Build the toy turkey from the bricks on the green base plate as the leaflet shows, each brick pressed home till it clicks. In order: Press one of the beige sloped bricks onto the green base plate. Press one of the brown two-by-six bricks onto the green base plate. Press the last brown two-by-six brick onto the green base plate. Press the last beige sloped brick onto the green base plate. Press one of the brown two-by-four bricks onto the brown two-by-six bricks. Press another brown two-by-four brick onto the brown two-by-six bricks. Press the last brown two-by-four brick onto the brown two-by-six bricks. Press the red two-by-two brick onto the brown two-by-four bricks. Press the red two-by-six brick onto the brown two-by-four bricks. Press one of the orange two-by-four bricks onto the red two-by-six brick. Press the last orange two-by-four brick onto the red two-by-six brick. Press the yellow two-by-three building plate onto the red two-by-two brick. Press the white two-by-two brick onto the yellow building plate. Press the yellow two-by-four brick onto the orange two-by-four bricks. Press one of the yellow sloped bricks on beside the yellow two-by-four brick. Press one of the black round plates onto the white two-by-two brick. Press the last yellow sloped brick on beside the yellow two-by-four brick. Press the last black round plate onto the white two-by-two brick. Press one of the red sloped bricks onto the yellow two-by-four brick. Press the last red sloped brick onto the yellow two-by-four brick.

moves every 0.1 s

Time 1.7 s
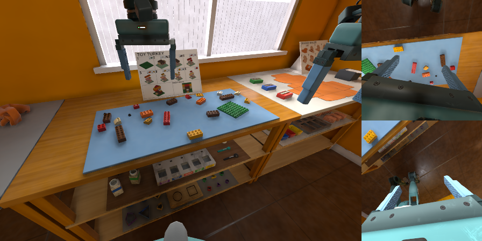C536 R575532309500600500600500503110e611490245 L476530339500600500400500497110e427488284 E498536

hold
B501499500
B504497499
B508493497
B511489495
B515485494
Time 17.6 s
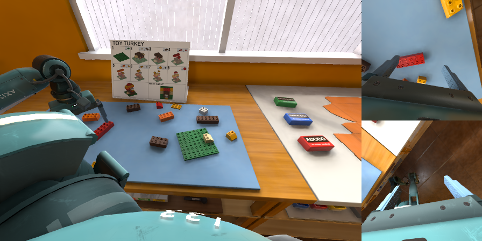C541 R611530241500600500579500439110e598488169 L410585335501600500433501426110e377543270 E538541

L438499502500462501500
L438499502500463501500e500500484
L438499502500463501500e500501489
L437500501500466501500e500499494
L437500501500471501500e500498499
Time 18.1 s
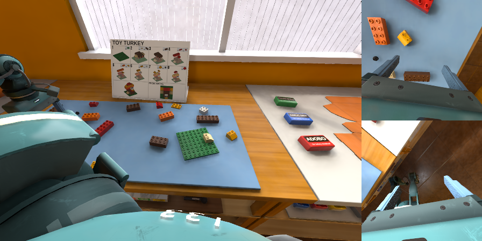C541 R611530241500600500579500439110e598487169 L376585336500600500493500400110e377541261 E538541

L444501502500480501500e500498503
L455504502500490501500
L471508501500496501500
L486509501
L495506501
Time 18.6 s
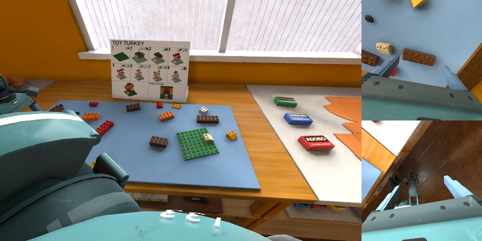C541 R611530241500600500579500439110e599487169 L359588336500600500509500400110e377541263 E538541

hold
hold
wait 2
L501503503500501500500
L501506505500502500500
L500511505
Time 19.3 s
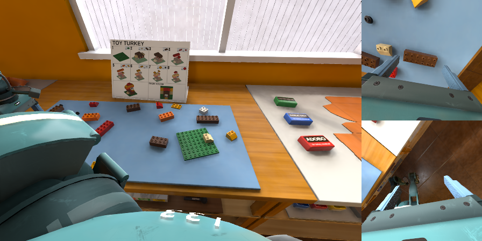C541 R611530241500600500579500439110e598487169 L359589337500600500507500400110e377541264 E538541

L500515504
L500516502
L500515500e500506501
L500511500e501507498
L500507500
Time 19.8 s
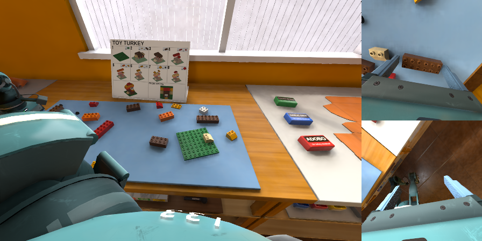C541 R611530241500600500579500439110e599487169 L359597338500600500507500400110e377544265 E538541

hold
hold
hold
hold
L500500500500500500460
L500500500500500500460
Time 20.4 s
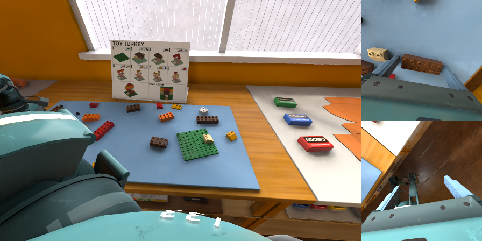C541 R611531241500600500579500439110e599488169 L359598338500600500507500400109e377544265 E538541

L500500500500500500460
L500500500500500500460
L500500500500500500490
L500500500500500500490
L500498500500500500490
L500489500
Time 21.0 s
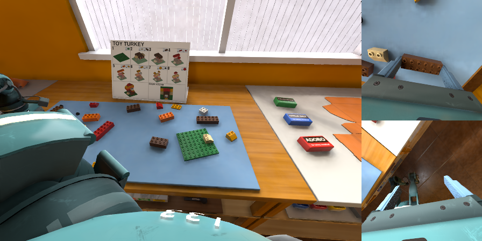C541 R611531241500600500579500439110e599488169 L359598338500600500507500400094e377544265 E538541

L502480500
L511480499
L523485499
L540491498e500502493
L556495498500499500500e500504493
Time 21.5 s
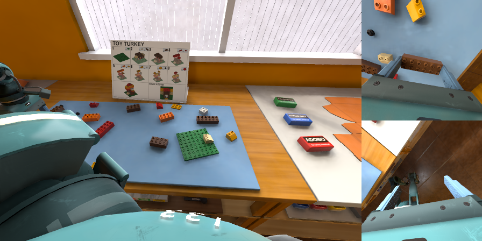C541 R611530241500600500579500439110e599488169 L366590338499600500507500400094e377542263 E538541

L564498497500498499500e500503497
L566499496500498499500e500503502
L566499497500498499500e500502510
L566499497500497499500e500500516
L567500496499497499500e501501524
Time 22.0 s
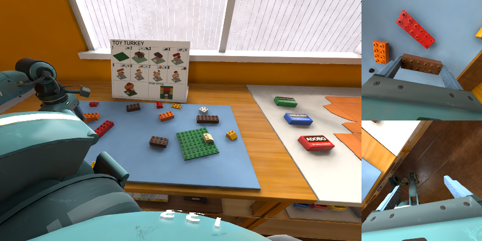C541 R611530241500600500579500439110e598487169 L400588336499600501510501401094e377542266 E538541

L567500496499497499500e502498531
L566499497500497499500e505497538
L566499497500497499500e508498544
L567499498500498499500e513496552
L567500497500498499500
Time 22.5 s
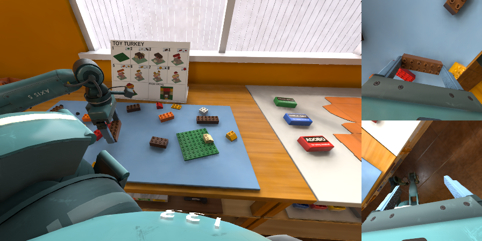C541 R611530242500600500579500439110e599488169 L439588334499600500516500401094e381541288 E538541

L566499497500497499500
L566498497500497499500
L566499497500498500500
L566499497500498500500
L567499497500497499500
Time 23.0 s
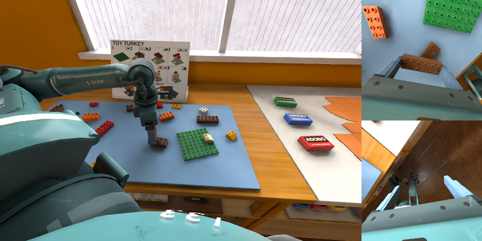C541 R611530241500600500579500439110e599487169 L475587333499600500520501402094e401537320 E538541

L566499497500497499500
L565500497500498499500e564495537
L563502497500498499500e562495529
L554506498e554497519
Re499503500 L542511499
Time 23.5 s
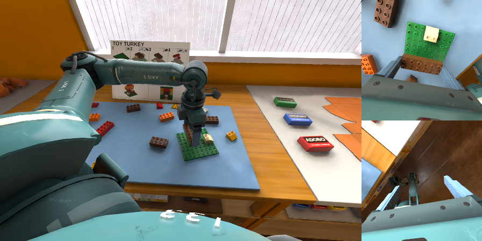C541 R611530241500600500579500439110e598487169 L508588331499600500524500403094e433534339 E538541

L524513500
L508513500
L501510501
hold
L500500501
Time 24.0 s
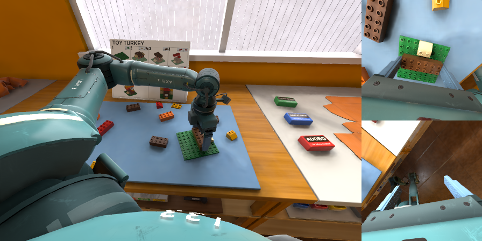C541 R611530241500600500579500439110e598487169 L514593331500600500524500403094e439535340 E538541

hold
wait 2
L502503501
L504505501
L503505501
L501503501
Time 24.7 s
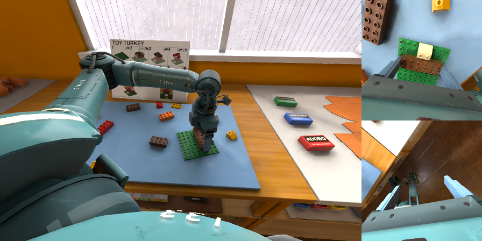C541 R611530241500600500579500439110e598487169 L515594331500600500524500403094e440536341 E538541

L501502502
L501503503
L501510501
L500518500
L500520500
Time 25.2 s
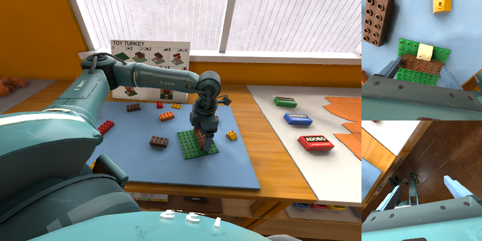C541 R611530242500600500579500439110e599487169 L516595332500600501524501403094e441536341 E538541

L499518500
L499509500
L499502500
L500501500
L500500500
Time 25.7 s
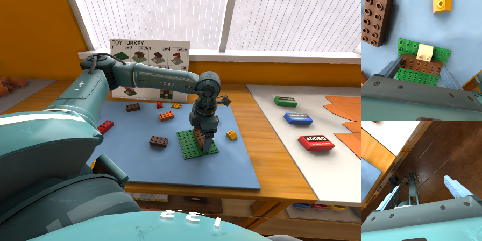C541 R611530241500600500579500439110e598487169 L516595332500600500524500403094e441536341 E538541

hold
hold
L500500500500499500516
hold
hold
hold
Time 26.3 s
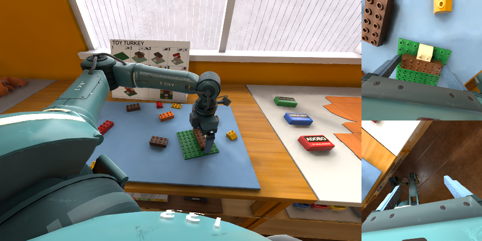C541 R611529241500600500579500439110e598487169 L516595332500600500525500403109e441536341 E538541

L499499500
L500489500
L501480501
L503480506500498500500
L504486512500495500500
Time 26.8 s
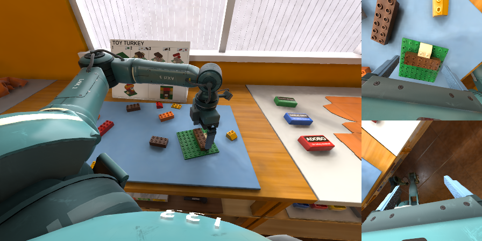C541 R611530241500600500579500439110e598487169 L516589333500600500526500403110e441534341 E538541

L506492518500485500500
L508496522500473501500
L509497524500466500500
L509498524500463500500
L509499525500461500500
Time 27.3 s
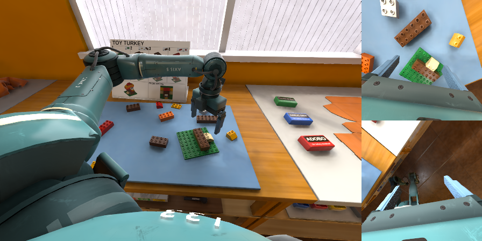C541 R611530241500600500579500439110e598487169 L520586344500600500569500427110e445533341 E538541

L509500525500461500500
L509500526501462500500
L509501525501464500500
L508502523501469500500e513498501
L507504520500476500500e510497500
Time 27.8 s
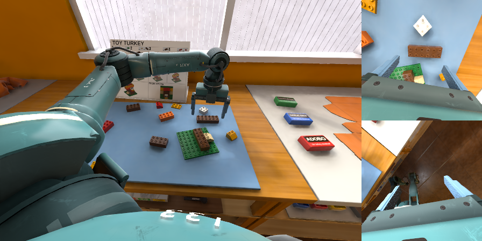C541 R611530241500600500579500439110e598487169 L525587357500600500599500486110e451534342 E538541

L505507514500486500500e508499500
L503508508e504503500
L501505504e501502500
Le500501500
hold
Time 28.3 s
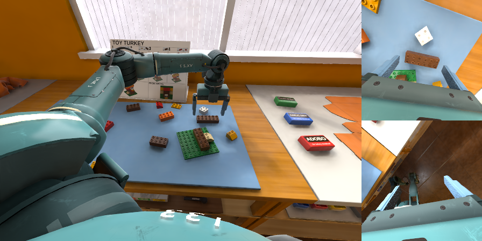C541 R611529241500600500579500439110e598487169 L526589362500600500600500498110e454534342 E538541

hold
hold
L500508499
L501516498
L501517499
L500512499
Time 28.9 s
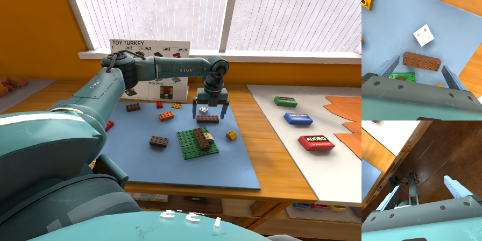C541 R611529241500600500579500439110e598487169 L527594361500600500600500498110e454536342 E538541

L500508500
L500505500
hold
L500501500
hold
hold
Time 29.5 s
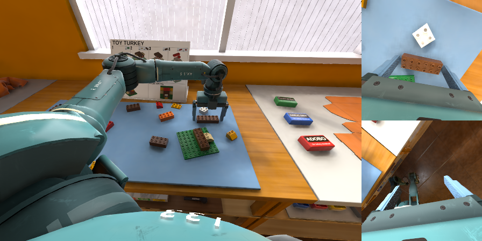C541 R611529241500600500579500439110e598487169 L527597361500600500600500498110e454537342 E538541

L500500500500500500460
L500500500500500500460
L500500500500500500460
L500500500500500500460
L500500500500500500490
